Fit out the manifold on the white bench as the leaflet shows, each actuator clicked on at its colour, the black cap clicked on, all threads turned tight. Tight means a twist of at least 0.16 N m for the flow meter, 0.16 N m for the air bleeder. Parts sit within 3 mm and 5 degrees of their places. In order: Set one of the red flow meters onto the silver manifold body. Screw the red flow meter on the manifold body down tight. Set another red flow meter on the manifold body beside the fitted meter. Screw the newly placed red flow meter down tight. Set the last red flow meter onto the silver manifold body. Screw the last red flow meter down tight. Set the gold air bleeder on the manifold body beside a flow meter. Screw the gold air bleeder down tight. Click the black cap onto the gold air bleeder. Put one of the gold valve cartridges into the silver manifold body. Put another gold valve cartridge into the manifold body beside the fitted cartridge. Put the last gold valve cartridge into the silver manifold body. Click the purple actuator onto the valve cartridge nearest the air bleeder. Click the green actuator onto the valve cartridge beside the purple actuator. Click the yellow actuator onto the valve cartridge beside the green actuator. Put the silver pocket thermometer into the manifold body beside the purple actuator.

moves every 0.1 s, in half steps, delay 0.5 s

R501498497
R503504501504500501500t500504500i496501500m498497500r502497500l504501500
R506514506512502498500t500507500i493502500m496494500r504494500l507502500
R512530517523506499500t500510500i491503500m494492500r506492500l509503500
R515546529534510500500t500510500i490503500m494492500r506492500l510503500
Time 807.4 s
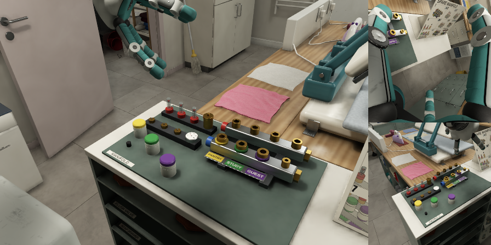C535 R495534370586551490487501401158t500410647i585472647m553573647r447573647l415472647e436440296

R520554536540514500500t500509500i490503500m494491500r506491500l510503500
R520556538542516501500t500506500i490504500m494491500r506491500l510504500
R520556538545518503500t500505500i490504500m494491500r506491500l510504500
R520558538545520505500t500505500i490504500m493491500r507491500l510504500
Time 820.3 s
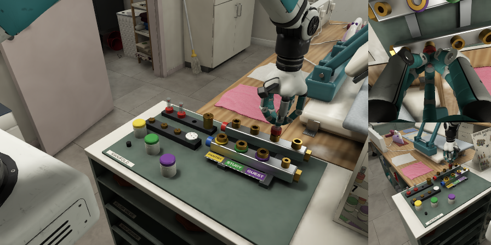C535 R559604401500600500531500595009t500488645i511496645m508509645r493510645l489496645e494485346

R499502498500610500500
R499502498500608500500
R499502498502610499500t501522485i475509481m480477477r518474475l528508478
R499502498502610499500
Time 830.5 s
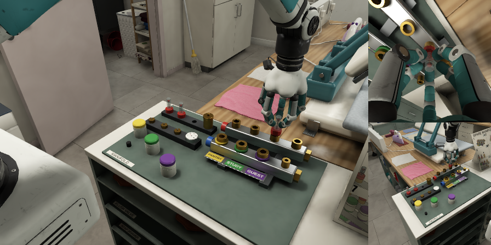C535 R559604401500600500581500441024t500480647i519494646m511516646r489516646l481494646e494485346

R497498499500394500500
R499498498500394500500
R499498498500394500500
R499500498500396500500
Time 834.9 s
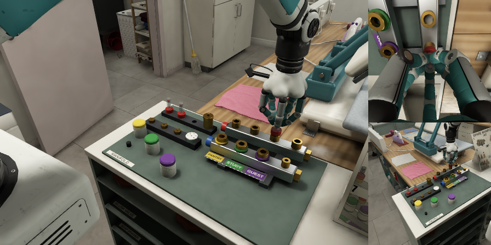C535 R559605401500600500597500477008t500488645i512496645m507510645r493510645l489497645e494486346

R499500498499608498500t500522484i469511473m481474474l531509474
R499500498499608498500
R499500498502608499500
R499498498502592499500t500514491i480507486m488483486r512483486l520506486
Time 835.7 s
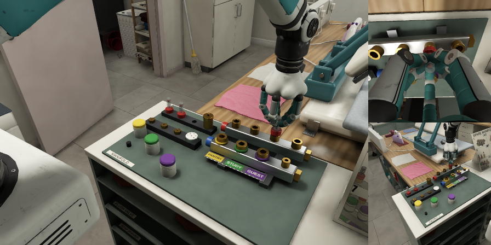C535 R559605401500600500474500403008t500488645i512496645m507510645r493510645l489497645e494486346

Rt500500499i500500499m500500499r500500499l500500499
Rt500497499i503499499m502503499r498502499l497499499
Rt500496499r497503499l497499499
R499496498500484500500t500497500r498502500l497499500
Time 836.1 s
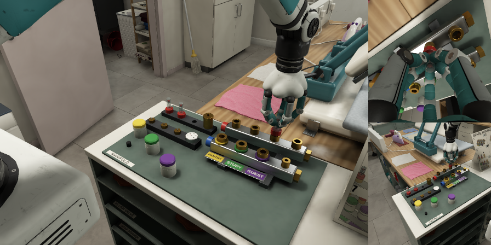C535 R559604401500600500444500417013t500486646i514495646m509512646r492512646l487496646e494485346

R499498498500444500500t500498501i502499501m501501501r498502501l497499501
R499498498500408500500t500498501i502500501m501501501l497499501
R497498499500394500500t500498501m501501501r499502501l497499501
R497498499500392500500i502500501m501501501l498499501
R499498498500392500500r499501501
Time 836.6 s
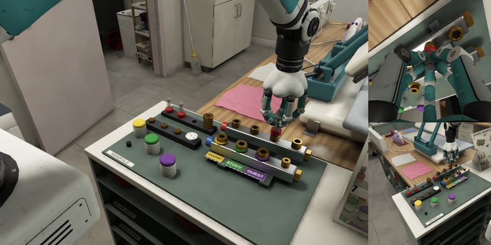C535 R559604401500600500446500416019t500483645i516495645m510514645r490514644l485496645e494485346

R499498498500392500500
R499498496500392500500
R499498496500392500500
R499498498500392500500
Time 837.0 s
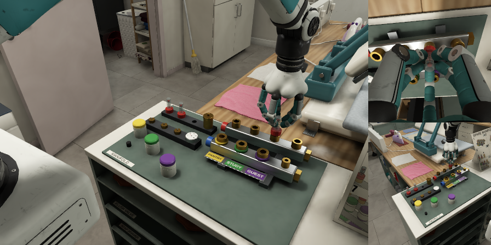C535 R559604401500600500498500400022t500481646i518494646m511515646r489515645l482495646e494485346

R499498498500392500500
R499498498500390500500
R499498498500392500500
R497498499500392500500
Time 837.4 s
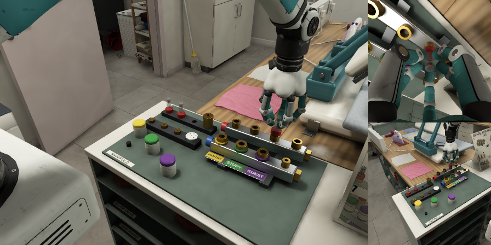C535 R559604401500600500577500436024t500480646i519494646m512516646r488516646l481494646e494485346

R497498499500392500500
R499498498500392500500
R499500498500392500500
R499500498500392500500
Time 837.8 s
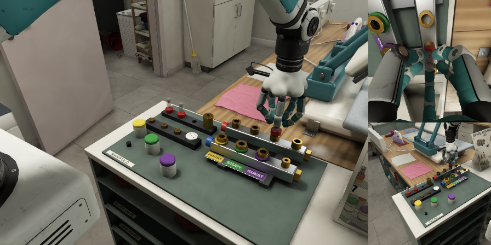C535 R559604401500600500599500512024t500480646i519494646m512516646r488516646l481494646e494485346

R499498498500392500500
R499496498500392500500
R499498498500392500500
R497498499500392500500
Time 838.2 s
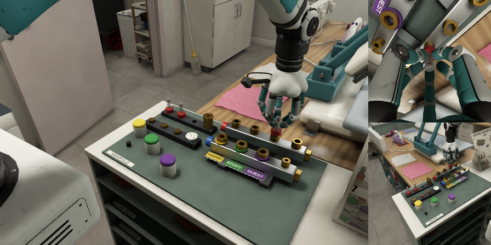C535 R559604401500600500561500579024t500480646i519494646m512516646r488516646l481494646e494485346

R497498499499392498500
R499498498499390498500
R499498498500390500500t500501500i498500500m499499500r501499500l501500500
R499498498500392500500t500504500i496501500m497496500r503496500l504501500
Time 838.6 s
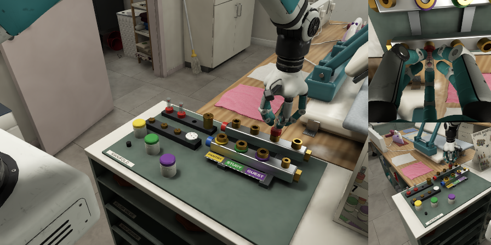C535 R559604401500600500486499599024t500480646i519494646m512516646r488516646l481494646e494485346

R499498498500392500500i495501500
R497498499500392500500t500504500i495502500m497496500r503496500l504501500
R497498499500394500500t500504500i495502500m497496500r503496500l505501500
R499498498500424500500t500504500i495502500m497496500r503496500l504501500
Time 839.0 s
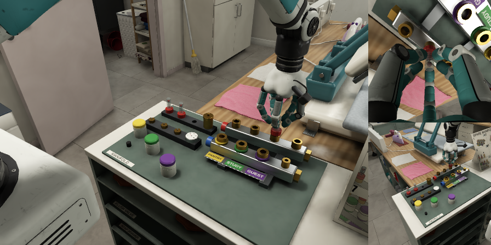C535 R559604401500600500419500558024t500480646i519494646m512516646r488516646l481494646e494485346

R499500498500466500500i497500499m499498499r502497499l504501499
R499502498t500511493i483504489m490485489r510486489l515505490
R499504498t500518487i473507479m485477479r517478479l525509480
R499504498502532499500t500519486i472508478m484476478r518477478l526509479
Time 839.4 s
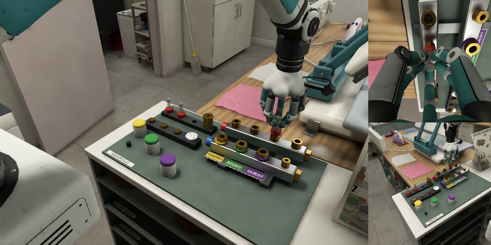C535 R559604401500600500401500483015t500485646i515495647m509512647r491512647l485495646e494485346

R499502498502576499500t500517489i475506482m486478482r516480482l523508483
R499500498500602500500t500521485i470508475m483474476r519475475l528510477
R499502498500610500500t500522484i468509473m482473474r520474473l529510475
R499502498500610500500
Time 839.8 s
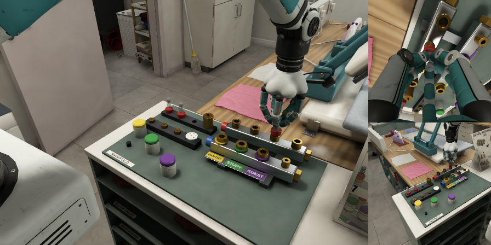C535 R559604401500600500409500459010t500487646i513497646m507511646r492510646l488496646e494486346

R499500498500610500500m482473473l530511475
R499500498500610500500t500523483i467509472r520473472l530511474
R499500498500610500500
R499500498500610500500m481472473
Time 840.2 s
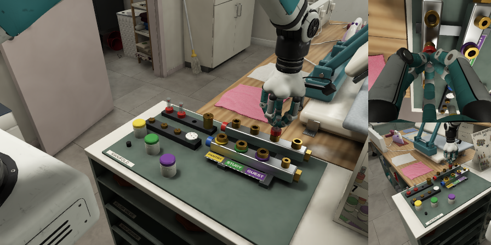C535 R559604401500600500400500503009t500487645i512497646m507510645r493510646l488496645e494486346

R499500498500608500500
R497500499500608500500
R497500499500608500500
R499500498500608500500
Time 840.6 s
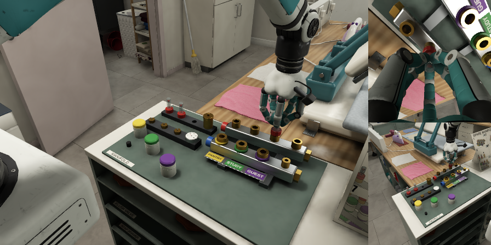C535 R559605401500600500440500580008t500488645i512497646m507510645r493509645l489496645e494486346

R499500498500608500500
R497500499500610500500
R497500499500610500500
R497500499500608500500
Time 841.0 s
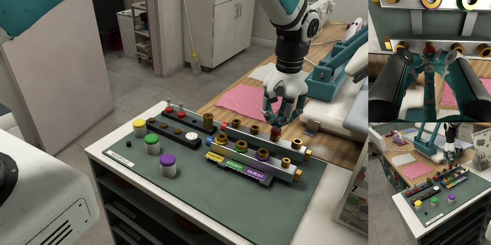C535 R559605401500600500516500599008t500488645i512497646m506510645r493509645l488496645e494486346

R497500499500608500500
R497500499500608500500
R497500499500608500500
R497500499500608500500
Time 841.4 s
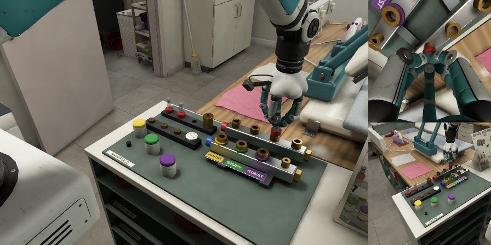C535 R559605401500600500582500557008t500488645i512497646m506510645r493509645l488496645e494486346

R497500499500608500500
R497500499502608499500
R497500499500610500500
R497500499500610500500
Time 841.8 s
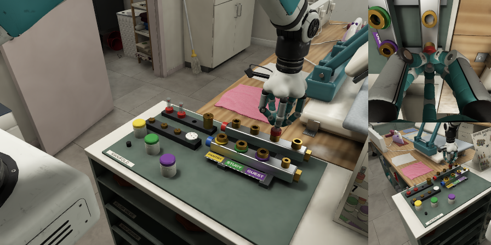C535 R559605401500600500598500481008t500488645i512497646m507510645r493509645l488496645e494486346

R497500499500608500500
R497500499500608500500
R497500499500608500500
R497500499500598500500t500517489i475507481m487479482r516480481l523508483
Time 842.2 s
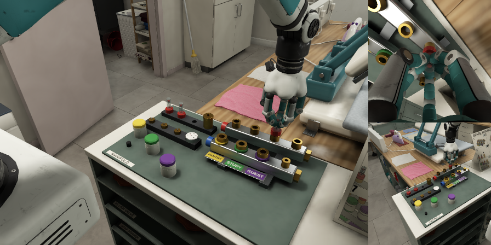C535 R559605401500600500555500416008t500488645i512497646m507510645r493509645l489496645e494486346

R497496499500560500500t500505497i492502496m496493496r505494496l507503496
R499494498t500499500i501500500m500501500r499500500l499500500
hold
Rt500500499m500500499r500500499
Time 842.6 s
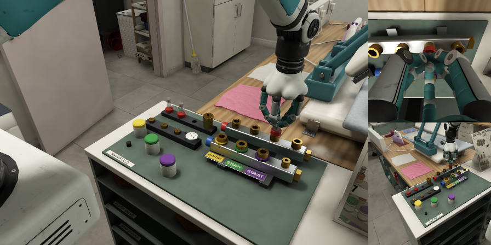C535 R559605401500600500478500403008t500488645i512497646m507510645r493509645l489496645e494486346

Rt500500499i500500499m500500499r500500499l500500499
Rt500497499i502499499m501502499r499502499l498499499
Rt500496499i503499499m502503499r498503499l497499499
R497496499500484500500t500497500
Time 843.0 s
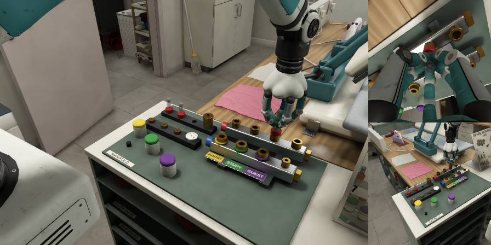C535 R559605401500600500444500417012t500486646i514496647m508511646r492511646l487496646e494486346

R497496499500444500500t500499501i503499501m502502501r498503501l498499501
R499498498500408500500t500499501i503499501m502502501l498499501
R499498498500394500500t500499501m502502501r499502501l498499501
R499498498502392499500t500498501m501501501l498500501
R499498498502392499500m501501501l498500501
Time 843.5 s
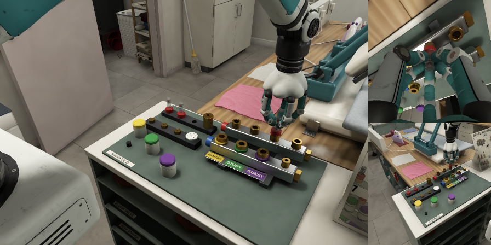C535 R559604401500600500446500416018t500482644i516495645m509514645r490513645l485495645e494486346

R499498498500392500500
R499498498500392500500i500499500
R499498498500392500500
R499498498500392500500
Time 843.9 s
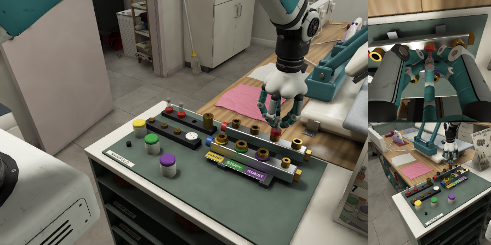C535 R559604401500600500508500400023t500481646i519495646m511516646r489515646l482494646e494485346

R497498499500392500500
R497498499500392500500
R499498498500392500500
R499498498500390500500
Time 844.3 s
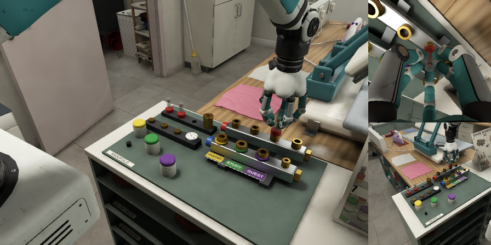C535 R559604401500600500570500429024t500480646i519494646m512517647r489516646l481494646e494485346

R499498498500392500500
R499498498500392500500
R499498498500392500500
R499498498500392500500
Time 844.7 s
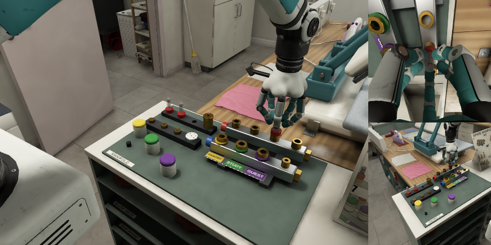C535 R559604401500600500599500511024t500480646i519494646m512517647r489516646l481494646e494485346

R499498498500392500500t500502500i498501500m498498500r501498500l502501500
R497498499500392500500t500504500i496502500m497496500r502497500l504501500
R497498499500392500500t500504500m497496500
R499498498500392500500t500504500i495502500m497495500r503497500l505501500
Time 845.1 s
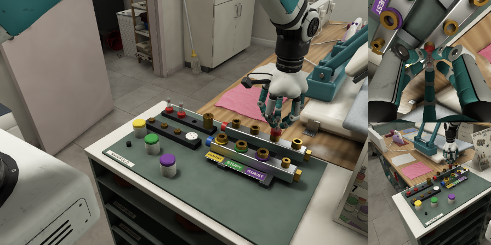C535 R559604401500600500561500579024t500480646i519494646m512517647r489516646l481494646e494485346

R499500498500408500500t500504500i495501500m497495500r503497500l505501500
R499502498500448500500t500504500i495501500r503496500l505502500
Rt500502499i496501498m497496497r502497498l504502498
R499504498t500512492i482506487m488484486r510485488l518506487
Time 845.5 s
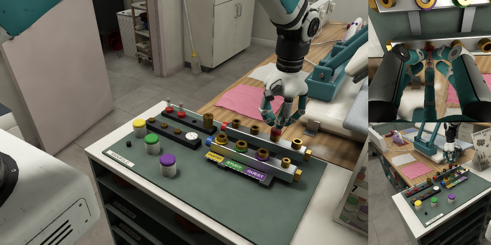C535 R559604401500600500486500599020t500482646i517495647m510515647r490514646l483495647e494485346

R499504498500518500500t500521486i471509477m482475476r517477478l528510477
R499502498500556500500t500520486
R499500498500590500500t500522484i469509474m481473473r518475476l531510474
R499500498500604500500i469510473r518475475l531510473
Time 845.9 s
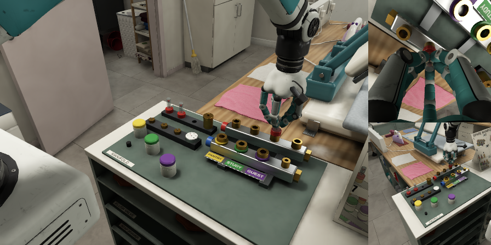C535 R559604401500600500438500578012t500486647i514496647m508511648r492511647l487495647e494486346

R499500498500606500500t500523484i468510473m480472472r518474475l532510473
R497500499500606500500t500523483i467510472m480472471r518473474l533510472
R497500499500604500500t500524483i467510471m479471470r519473473l533510471
R499500498500604500500t500524482
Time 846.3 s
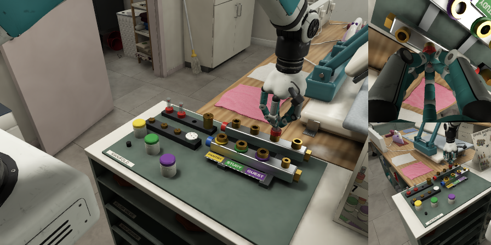C535 R559605401500600500460500592008t500487645i512497645m507510646r493510645l488496645e494486346

R499500498500606500500
R497500499500606500500
R497500499500604500500
R497500499500604500500
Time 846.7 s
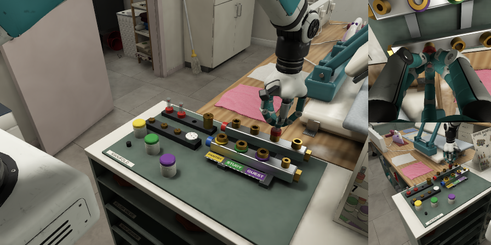C535 R559605401500600500537500593008t500488645i511497645m507510645r493510645l488496645e494486346

R497500499500606500500
R497500499500606500500
R497500499500606500500i467511470r518472472l534509470
R497500499500606500500i467513470r516471473l534507471
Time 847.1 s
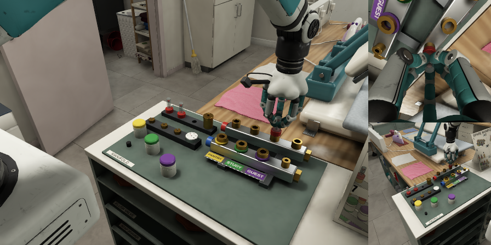C535 R559605401500600500591500541008t500488645i511497645m507510645r493510645l488496645e494486346

R500500500499606498500i468516470m474474469r513470473l534503471
R500500500499596498500m472476470r510470475l533499473
R501498502502582499500i469520470m470478470r507469476l532495474
R500498500500572500500t501523483i471521471m469480471r505468476l533491474
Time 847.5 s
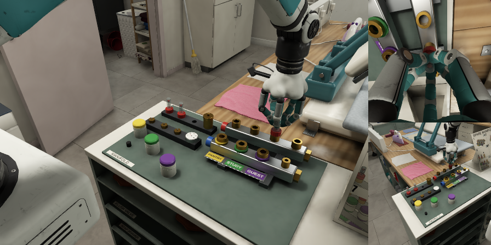C535 R559605401499600500594500466008t500488645i511494645m510508645r497511644l489499645e494486346

R502498499500570500500t501523483i471523471m467481471r502467476l533489474
R502496499500554500500t501523483i471524470m466482471r501467476l533487474
R504496499499526498500t501523483i471525470m465483471r500466476l533485474
R504496499499508498500t502523482i471526469m464484470l534483473
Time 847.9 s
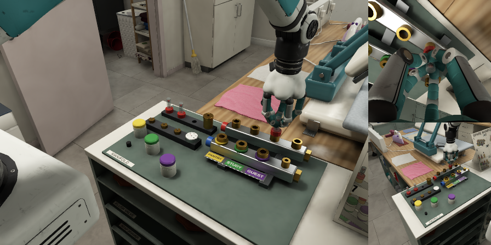C535 R559605401500600500547500412010t500489644i509491644m514503644r503512643l490504643e494486346

Rt502523482i472527469m463484470r498465475l534481473
Rt502523482i472528469m463485470r498464475l534479473
Rt501513492i480514484m478489485r500479488l522492486
Rt500500501i499500500m500499500r501500500l501500500
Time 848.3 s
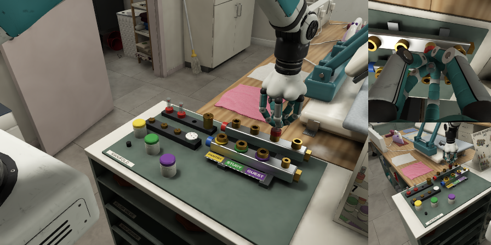C535 R559606401499600500507500400010t500489644i509490645m515502644r504512642l492504643e494486346

Rt500499500i501500500m500501500r500501500l499500500
R504496499m500501500r499501500
Rt500500498m500501499l500498499
Rt500500499i499500499r498500499l500498499
Rt500498499i501500499m501503500r497502500l498497499
Rt500499500l498497499
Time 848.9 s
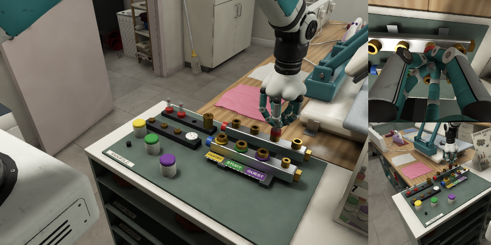C535 R559605401500600500506500400013t500487645i511489646m516502645r505513643l490505643e494486346

Rr498502500l499497499
Rl500497500
hold
hold
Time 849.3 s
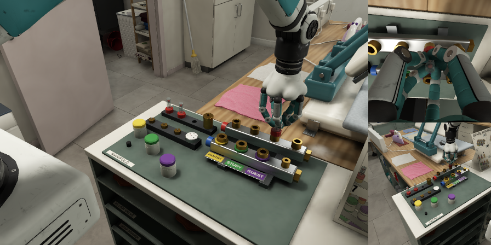C535 R559605401500600500505500400015t500485645i513489646m516504644r503515642l488505643e494486346

R499496498l501499500
hold
R499484498
R497464499l502500500
R492444502500490500500t500497501i503501501m501505501r496502502l497497501
R480432510500472500500t500496501i505502501m498508501r491501503l495494502
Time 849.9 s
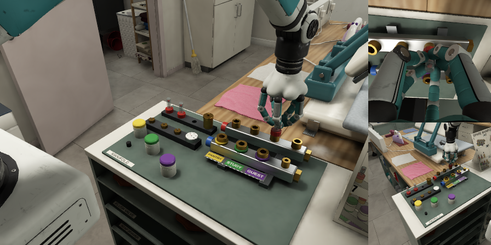C535 R559605401500600500505500400018t500484645i514489645m517506645r501517642l486502643e494486346

R461444523500450500500t500495501i505503501m497509501r490501503
R440476537500428500500t500496501m497507501r491500502l496495502
R427504548498414501500i503502501m498504501r494501502
R426516550498410501500l498498501
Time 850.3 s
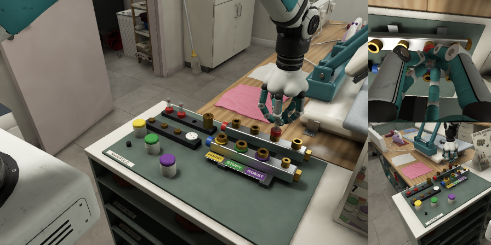C535 R559600401500600500506500400018t500484645i514489645m517506645r501517642l486501643e492482345

R425518548501412502500m499502501
R424520547501412502500r499500500
R426520546500410500500
R427520548500410500500
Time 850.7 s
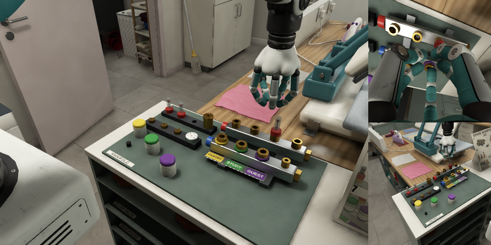C535 R550592408501600500547500411025t500479646i519492646m514516646r490517645l481495645e486477347

R425520548501412502500
R425520548501412502500
R427520548500410500500
R427520548502410499500
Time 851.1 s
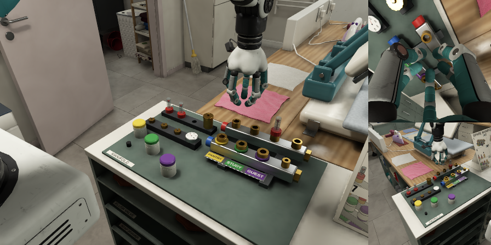C535 R534596419500600500591500459028t500478646i521493647m513518647r488518647l479494646e479477353

R426520546501412502500
R428520545501412502500
R430518545500410500500
R433518542502410499500
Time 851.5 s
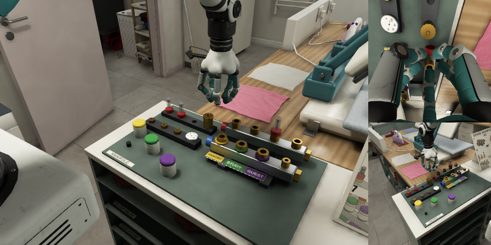C535 R518601430500600499597500524028t500478646i521493647m513518647r487518646l479494646e473480360

R447512533503420501500
R470508518501438502500
R487502506500462500500
R498498501500484500500
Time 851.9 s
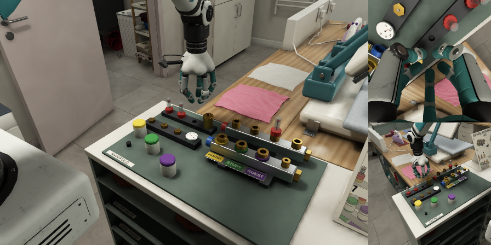C535 R502606440500600500562500578028t500478646i521493647m513518647r487518646l479494646e466484366

hold
hold
hold
hold
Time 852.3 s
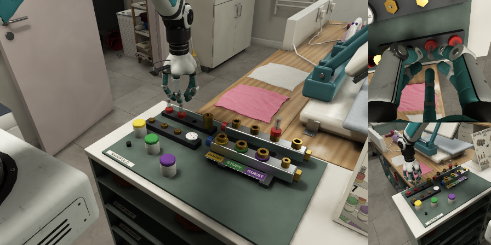C535 R493609447500600500514500599028t500478646i521493647m513518647r487518646l479494646e463486369

hold
R501498496
hold
hold
hold
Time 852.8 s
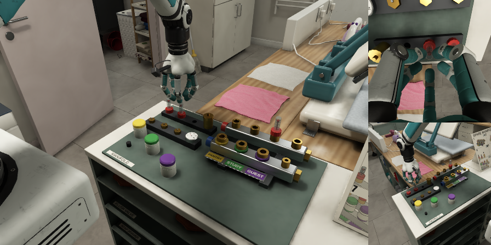C535 R493609447500600500510500599028t500478646i521493647m513518647r487518646l479494646e463487369

R501520497
R503542497t500501501i498501500m499498500r500499501l501500501
R503544497t500504501i495502500m497495500r503496501l504501501
R501528497t500508500i491503500m495492500r505493500l507502500
R499512498t500506500i494502500m496495500r504495500l506502500
Rt500506499i494502499m496495499r504494499l506502499
Ri498501499m498498499r502497499
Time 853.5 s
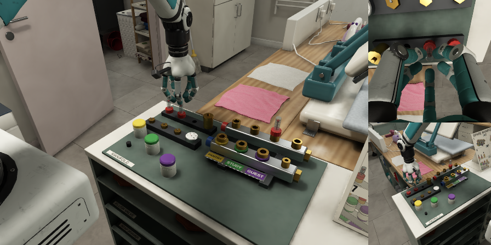C535 R493613447500600500510500599028t500478646i521493647m513518647r487518647l479494646e463490370

R501498496t500507496i489504494m493491494r506491494l509503494
Rt500512492i482506488m489484488r511485488l516505489
Rt500513491i480507486m488483486r512483486l518506487
Rt500512492i482506487m488484487r512485487l516505489
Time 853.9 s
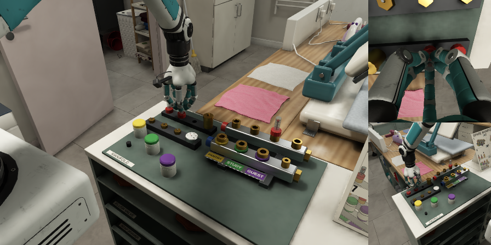C535 R493617447500600500510500599014t500485647i514495647m509512647r491512647l485495647e464492371

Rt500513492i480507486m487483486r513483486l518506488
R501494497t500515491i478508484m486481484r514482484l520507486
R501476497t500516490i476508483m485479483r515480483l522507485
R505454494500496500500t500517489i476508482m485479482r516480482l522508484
